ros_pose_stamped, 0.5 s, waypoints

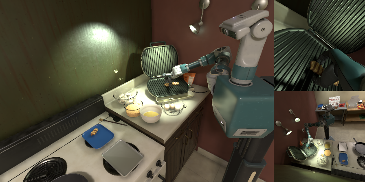R 261 -660 93, 4 -16 -99, 30 -94 16, 44, tips 15 18 124, 24 76 125, 7 76 125, -10 40 66, -22 39 59. Base. Camera 394 557 714, 11 -87 -49, -99 -9 -7
pose: {position: {x: 0.2610, y: -0.6600, z: 0.0929}, orientation: {x: 0.985, y: 0.153, z: 0.009, w: 0.081}}
gripper: {position: 0.0438}
thumb: {thumb_x: 0.0153, thumb_y: 0.0176, thumb_z: 0.1242}
index: {index_x: 0.0237, index_y: 0.0761, index_z: 0.1252}
middle: {middle_x: 0.0067, middle_y: 0.0765, middle_z: 0.1254}
ring: {ring_x: -0.0098, ring_y: 0.0399, ring_z: 0.0660}
little: {little_x: -0.0217, little_y: 0.0395, little_z: 0.0595}
base: {forward: 0.0000, left: 0.0000, turn_left: 0.000}

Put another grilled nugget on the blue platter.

pose: {position: {x: 0.2608, y: -0.6600, z: 0.0918}, orientation: {x: 0.985, y: 0.153, z: 0.008, w: 0.081}}
gripper: {position: 0.0224}
thumb: {thumb_x: 0.0153, thumb_y: 0.0298, thumb_z: 0.1242}
index: {index_x: 0.0237, index_y: 0.0638, index_z: 0.1252}
middle: {middle_x: 0.0067, middle_y: 0.0640, middle_z: 0.1254}
ring: {ring_x: -0.0098, ring_y: 0.0399, ring_z: 0.0658}
little: {little_x: -0.0216, little_y: 0.0395, little_z: 0.0595}
